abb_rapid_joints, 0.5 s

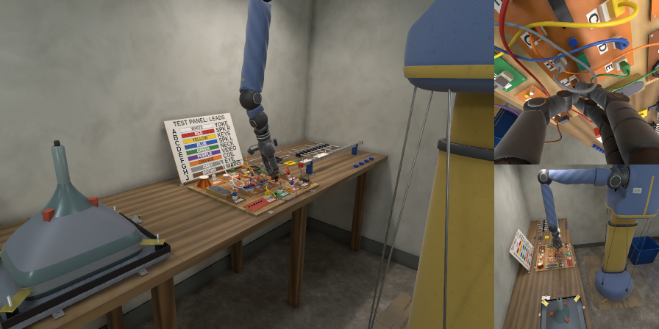R joints -8 96 -71 103 -32 -7 -149, 31 -773 792, -37 -1 -93, -39 -91 16, 0, tips 0 -6 176, 15 7 179, -15 4 178. Torso joints 921. Base. Camera 953 210 1232, -59 -75 -29, -79 61 0
MoveAbsJ [-8.3,95.5,-71.0,103.4,-32.4,-7.0,-149.0], vmax, fine, tool0;
g_MoveTo 0.0;
Set_thumb [0.0,-5.8,176.3];
Set_index [15.2,7.3,179.1];
Set_middle [-15.2,3.8,178.0];
Set_torso [921.4];
Set_base [0.0,0.0,0.0];

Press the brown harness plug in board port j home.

MoveAbsJ [-8.4,95.8,-71.0,103.6,-32.5,-6.8,-148.9], vmax, fine, tool0;
g_MoveTo 14.3;
Set_thumb [0.0,-18.8,176.8];
Set_index [15.2,17.6,178.0];
Set_middle [-15.2,17.9,177.8];
Set_base [-0.2,-0.1,0.0];
